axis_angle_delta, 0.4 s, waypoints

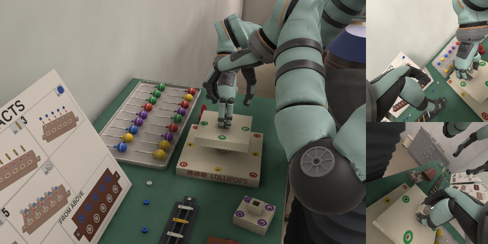R 357 -73 908, 1 1 -100, 14 99 1, 19, tips 13 25 104, 20 56 105, 6 56 105. L 359 39 1027, 0 0 -100, -98 18 0, 47, tips 13 -7 104, 20 -67 106, 5 -68 105. Base. Camera 403 713 1398, 6 -84 -54, -100 -8 2

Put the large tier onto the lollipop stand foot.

right position: 0.0 0.0 -2.4; rotation: -0.63 -0.73 -0.28 0.3; gripper: 0.4; thumb: 0.1 1.4 -0.4; index: -0.1 -0.7 -0.2; middle: -0.1 -0.7 -0.3
left position: -3.6 4.2 -6.6; rotation: -0.01 -0.01 -1.00 6.6; gripper: 3.5; thumb: 0.0 -0.8 0.0; index: 0.0 0.5 0.0; middle: 0.0 0.6 0.0
base: 0.0 0.0 0.0
